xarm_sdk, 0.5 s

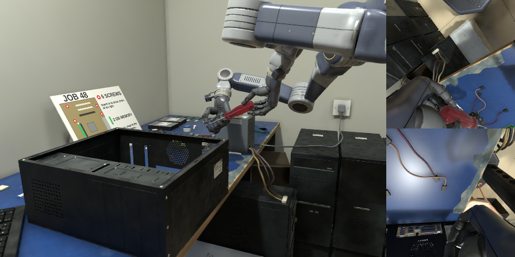R 502 -317 161, 50 83 -24, -52 6 -85, 0, tips 18 37 106, 19 53 108, 7 44 68, -10 42 60, -22 41 54. L 354 -267 242, 83 -34 -45, 53 22 82, 22, tips 16 -30 124, 21 -65 124, 4 -68 125, -12 -61 121, -28 -65 109. Base. Camera 341 743 411, 19 -95 -24, -98 -19 -2
right.set_servo_cartesian([501.8, -317.1, 160.8, -105.6, 27.6, -38.1])
right.set_gripper_position(0)
right.move_thumb(17.7, 36.6, 106.4)
right.move_index(19.4, 53.3, 107.8)
right.move_middle(6.5, 43.8, 67.5)
right.move_ring(-9.8, 41.6, 59.8)
right.move_little(-21.6, 40.8, 54.3)
left.set_servo_cartesian([353.8, -267.2, 241.7, 118.9, 21.0, 79.0])
left.set_gripper_position(193)
left.move_thumb(16.4, -29.7, 123.9)
left.move_index(21.1, -65.4, 124.3)
left.move_middle(4.2, -67.8, 125.2)
left.move_ring(-12.3, -60.8, 121.1)
left.move_little(-27.9, -65.0, 108.9)
base.move(0.0, 0.0, 0.0)

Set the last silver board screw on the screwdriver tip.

right.set_servo_cartesian([501.7, -317.2, 160.8, -105.6, 27.6, -38.1])
right.move_thumb(17.8, 39.1, 105.4)
right.move_index(19.9, 50.3, 105.8)
right.move_middle(6.5, 43.8, 67.3)
right.move_ring(-9.9, 41.7, 59.8)
right.move_little(-21.4, 40.8, 53.6)
left.set_servo_cartesian([358.7, -268.6, 241.7, 118.8, 21.1, 79.0])
left.set_gripper_position(59)
left.move_thumb(21.5, -67.1, 106.7)
left.move_index(20.1, -45.4, 117.3)
left.move_middle(5.6, -49.5, 117.5)
left.move_ring(-12.3, -59.4, 121.2)
left.move_little(-27.8, -65.6, 108.9)
